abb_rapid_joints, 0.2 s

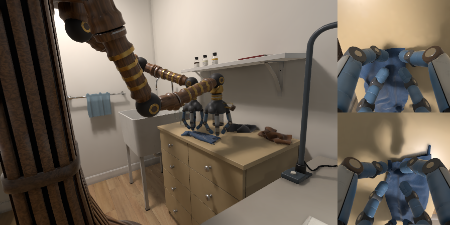R joints -40 27 39 86 -17 -106 -135, 686 -104 197, 0 0 -100, -70 71 0, 40, tips 0 -30 179, 29 0 179, 0 30 179, -30 0 179. L joints 30 71 -110 87 71 -70 -72, 668 91 187, 0 0 -100, 71 70 -1, 34, tips 0 27 179, 27 0 179, 0 -26 179, -27 0 179. Torso joints 463. Base. Camera 0 -781 494, 48 86 -18, 86 -50 -7
T_ROB_R: MoveAbsJ [-39.9,26.8,38.7,85.7,-17.0,-106.3,-135.4], vmax, fine, tool0;
T_ROB_R: g_MoveTo 39.6;
T_ROB_R: Set_thumb [0.0,-29.5,178.9];
T_ROB_R: Set_index [29.1,-0.5,179.2];
T_ROB_R: Set_middle [0.1,29.7,179.0];
T_ROB_R: Set_ring [-29.5,-0.1,179.0];
T_ROB_L: MoveAbsJ [30.2,70.8,-110.2,87.2,70.6,-69.9,-71.7], vmax, fine, tool0;
T_ROB_L: g_MoveTo 33.5;
T_ROB_L: Set_thumb [0.0,26.7,179.0];
T_ROB_L: Set_index [26.5,0.1,178.7];
T_ROB_L: Set_middle [0.3,-26.4,178.9];
T_ROB_L: Set_ring [-26.5,0.4,179.2];
Set_torso [463.0];
Set_base [0.0,0.0,0.0];

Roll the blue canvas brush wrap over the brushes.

T_ROB_R: MoveAbsJ [-39.9,26.7,38.7,85.5,-17.0,-106.0,-135.3], vmax, fine, tool0;
T_ROB_R: g_MoveTo 40.0;
T_ROB_R: Set_thumb [0.0,-29.7,179.1];
T_ROB_R: Set_index [28.5,-0.5,178.5];
T_ROB_R: Set_middle [0.1,30.0,179.1];
T_ROB_R: Set_ring [-29.0,-0.1,178.2];
T_ROB_L: MoveAbsJ [30.2,70.6,-110.3,87.0,70.5,-69.8,-71.8], vmax, fine, tool0;
T_ROB_L: g_MoveTo 33.2;
T_ROB_L: Set_thumb [0.0,26.1,178.5];
T_ROB_L: Set_index [26.7,0.1,179.0];
T_ROB_L: Set_middle [0.3,-26.6,179.2];
T_ROB_L: Set_ring [-26.9,0.4,179.4];
Set_base [0.2,-0.1,0.0];
